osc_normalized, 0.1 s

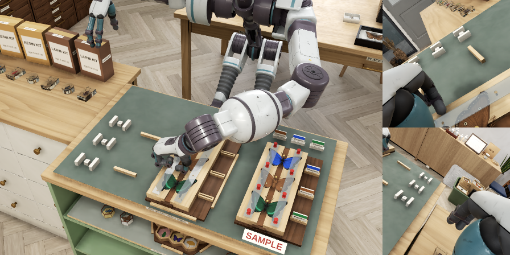R 540 -428 233, 0 0 -100, 100 0 0, 119, tips 21 -14 152, 30 130 154, 6 130 155. L 919 11 40, -2 0 -100, 2 100 0, 10, tips 24 -36 133, 26 -78 134, 9 -55 84. Base. Camera 1681 392 988, -69 -28 -67, -38 93 0

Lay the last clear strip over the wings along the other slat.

[0.000, 0.000, 0.000, 0.000, 0.000, 0.000, -1.00, 0.000, 0.000, 0.000, 0.000, 0.000, 0.000, 0.000, 0.000, 0.000, 0.000, 0.000, 0.000, 0.000, 0.000, 0.000, 0.77, 0.000, 0.000, 0.000, -0.001, -0.007, 0.001, 0.000, 0.000, 0.000, 0.000, 0.000, 0.000]
